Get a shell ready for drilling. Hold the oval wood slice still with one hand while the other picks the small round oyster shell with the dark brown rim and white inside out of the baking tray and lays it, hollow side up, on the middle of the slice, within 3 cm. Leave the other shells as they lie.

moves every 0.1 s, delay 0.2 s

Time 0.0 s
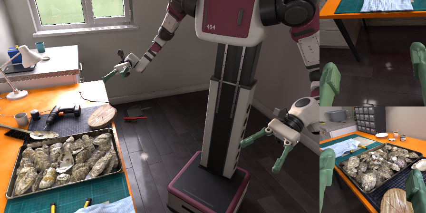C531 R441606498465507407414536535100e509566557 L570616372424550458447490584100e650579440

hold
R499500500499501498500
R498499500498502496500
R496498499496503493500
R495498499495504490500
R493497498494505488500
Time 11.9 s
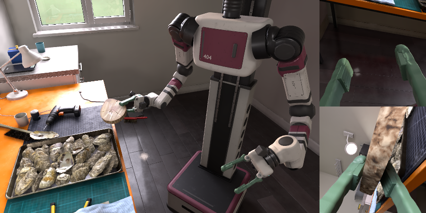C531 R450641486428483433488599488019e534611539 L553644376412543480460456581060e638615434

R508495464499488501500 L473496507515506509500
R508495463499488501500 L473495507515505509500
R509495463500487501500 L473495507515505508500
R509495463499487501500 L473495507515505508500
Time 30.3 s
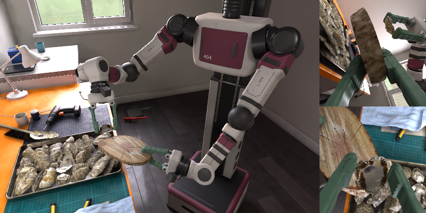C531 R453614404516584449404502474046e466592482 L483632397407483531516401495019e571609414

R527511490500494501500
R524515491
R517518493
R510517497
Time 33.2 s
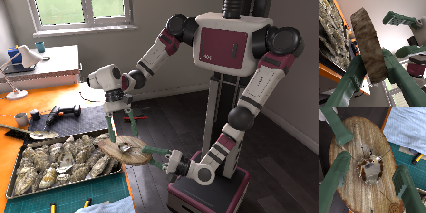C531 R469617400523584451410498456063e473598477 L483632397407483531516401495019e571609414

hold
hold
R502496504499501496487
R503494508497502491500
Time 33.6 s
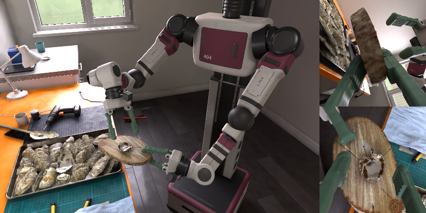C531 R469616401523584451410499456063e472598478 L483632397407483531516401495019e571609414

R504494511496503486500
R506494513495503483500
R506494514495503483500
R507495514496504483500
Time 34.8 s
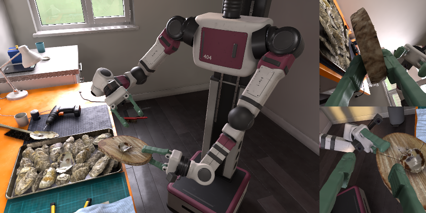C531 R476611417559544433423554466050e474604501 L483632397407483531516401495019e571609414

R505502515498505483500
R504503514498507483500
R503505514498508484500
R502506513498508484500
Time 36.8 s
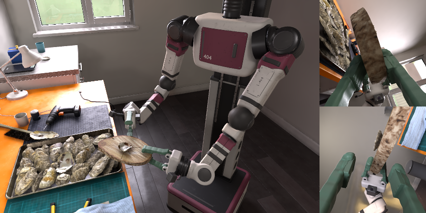C531 R468631427506482402500598482050e509620514 L483632397407483531516401495019e571609414

R501499484
R501499480
R502499479
R502500481500500500460
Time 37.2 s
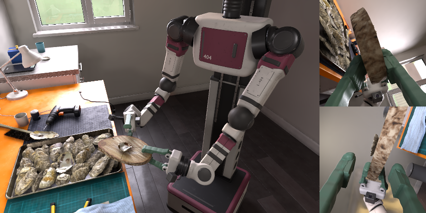C531 R467632421504482402501598482050e510621510 L483632397407483531516401495019e571609414

R501500485500500500460
R501499490500500500460
R501499495501500500460
R501499499501500500460
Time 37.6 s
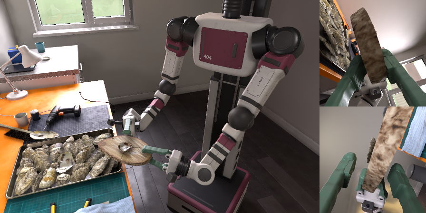C531 R468632413504481402501598481045e509621503 L483632397407483531516401495019e571609414

hold
hold
L501499500500499500500
hold
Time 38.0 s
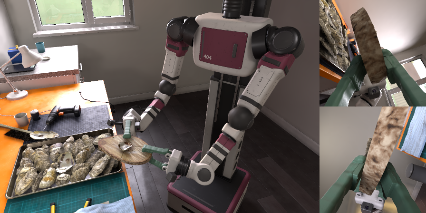C531 R468632412504482402501598482020e509621502 L483631397407482532517402494019e571609414

hold
L500500500500499501530
hold
R500499501499501501500
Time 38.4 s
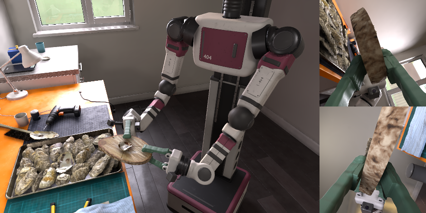C531 R468632412504482402502598482019e509621502 L483631397407482531517402494019e571609415

hold
L501499500
R501497500
hold
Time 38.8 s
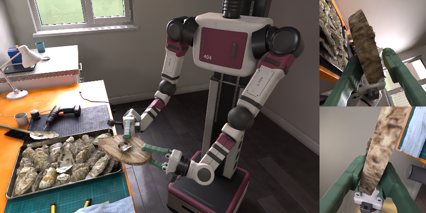C531 R468632412503483402501598483019e509621502 L483631397407482531517402494033e571609414

hold
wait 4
L502500500
L506500499
L512499497
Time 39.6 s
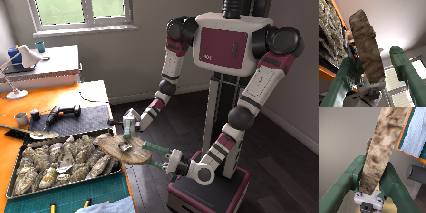C531 R468632412504483402501598483019e509621502 L483631397407482531517402494049e571609415

L519499495
L525499494
L529500494
R500498501 L532500493
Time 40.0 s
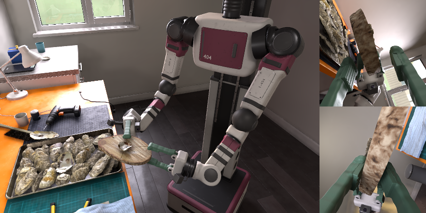C531 R468632412504483402501598483019e509621502 L489631395407482531517402494049e576612416

R499499506499501500500 L533499494
R498501511499503499500 L533499495
R496503518499506500500 L530499496
R494503523499509501500 L527499497
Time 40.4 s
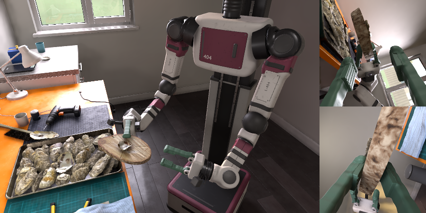C531 R467632414502483402501599483019e509621503 L503631392406482531517402494049e587617418

R493504529499511500500 L521499499
R492505535499513500500 L515499499
R490505542499515500500 L507499500
R489505547498517500500
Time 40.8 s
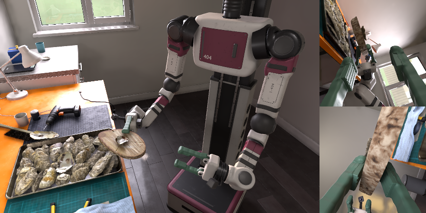C531 R464635425487483402498599483019e515621510 L514631390407482531517402494049e596619420

R489505549498518501500
R489505549499518501500
R490504548499518500500 L501500500
R490503548499518501500
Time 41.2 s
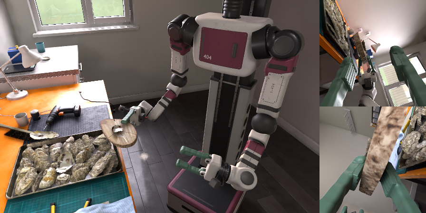C531 R459638449459483410493599485019e527619525 L515631391407482531517402494049e597619420

R489503549499518501500
R489503548499518501500
R489503548499518501500
R488503547499518501500
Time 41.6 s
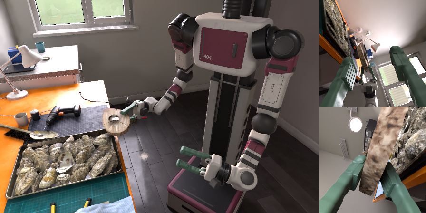C531 R454640468438483423490599487019e534616531 L515631390407482531517402494049e597619420

R487504546499518501500
R486505545499518501500
R485506542499517501500
R485506537500516501500
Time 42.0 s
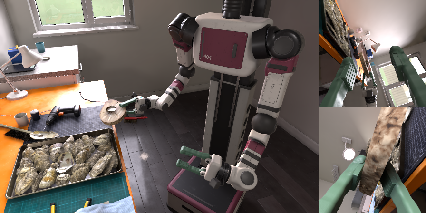C531 R448643491417483446486599490019e537612538 L515631391407482531517402494049e597619420

R487505528500513501500
R489503519500509502500
R490506508
R491509499500501501500
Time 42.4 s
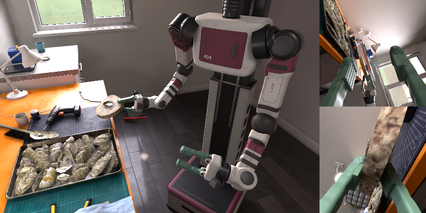C531 R443646504409483462485599493019e535611540 L515631391407482531517402494049e597619420

R491513494
R492515495
R494515496
R496514497
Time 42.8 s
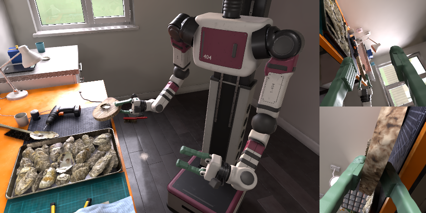C531 R439652504408483464484599494019e529614536 L515631391407482531517402494049e597619420

R498511498
R500507499
R501504500
R500503500
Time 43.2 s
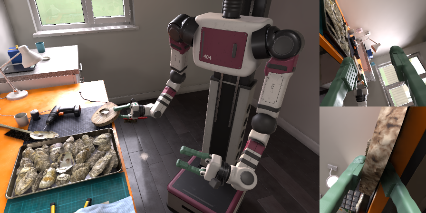C531 R437658503408483464484599494019e524617530 L515631391407482531517402494049e597619420

R500501500
R500501500
hold
hold
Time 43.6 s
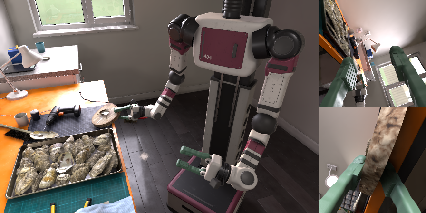C531 R437659503408482464483598494019e522618527 L515631391407482531517402494049e597619420

hold
hold
R500500500499500500531
hold
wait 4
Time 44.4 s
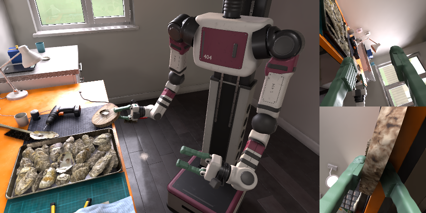C531 R437659503408482464483598494021e522618527 L515631391407482531517402494049e597619420

hold
hold
hold
hold
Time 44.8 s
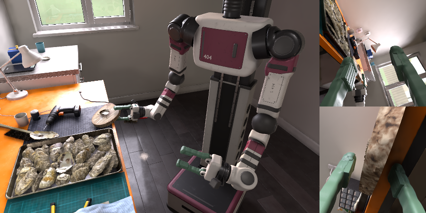C531 R437659503408482464483598493050e522618527 L515631391407482531517402494049e597619420

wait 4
R503500501
R507500503
R512500506
R518500508
R522499510501499498500
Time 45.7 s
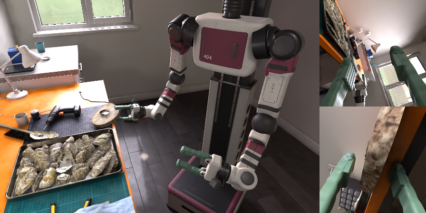C531 R439659503408482464483598493050e523618527 L515631390407482531517402494049e597619420

R523496511503497494500
R520491510504495490500
R513484508505494489500
R504482503505494490500
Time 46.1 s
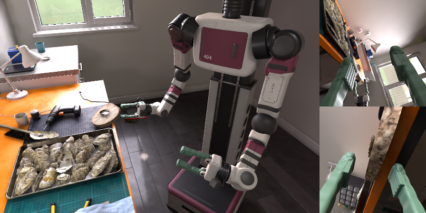C531 R448659507408487462488599495050e532615534 L515631390407482531517402494049e597619420

R495486497504495492500
R489492493502497495500
R488497492
R488499493
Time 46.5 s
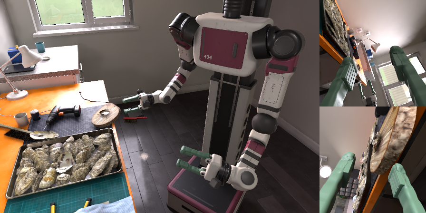C531 R450652509411504455504600502050e540605547 L515631391407481531518402494049e597619420

R486499492
R486500493
R489500494
R496499498
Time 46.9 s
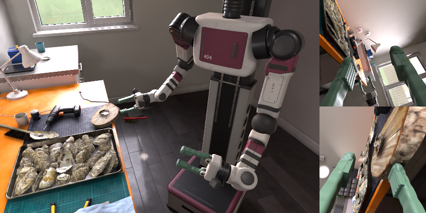C531 R444651506411506454505600502050e535606548 L515631391407482531517402494049e597619420

R506498503
R515495508
R521489511
R523483512
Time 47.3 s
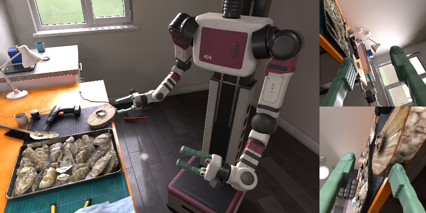C531 R443651505411506454505600502050e534606548 L515631390407482531517402494049e597619420

R522478512
R519478510
R514483507
R508489505
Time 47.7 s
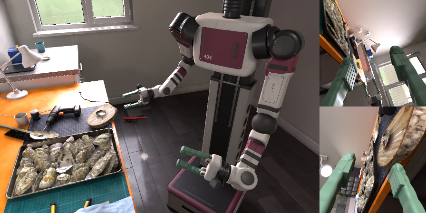C531 R452644510411506454505600502050e544599553 L515631391407482531517402494049e597619420

R502495502
hold
hold
hold
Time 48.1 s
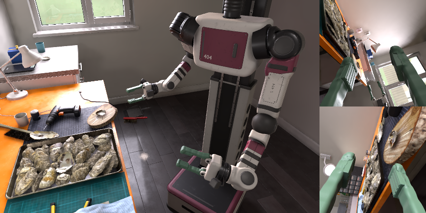C531 R457639512411506454505600502050e548594555 L515631391407482531517402494049e597619420

hold
hold
hold
hold
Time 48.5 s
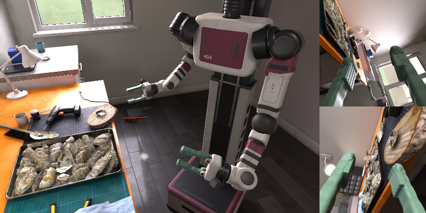C531 R456639512411505454505600502050e548594555 L515631391407482531517402494049e597619420

hold
hold
hold
hold
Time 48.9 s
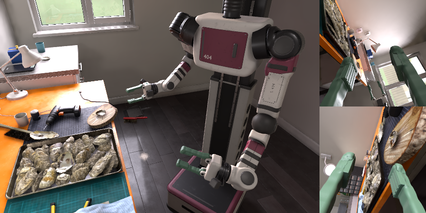C531 R456639512411505454505600502050e548594555 L515631391407482531517402494049e597619420

done
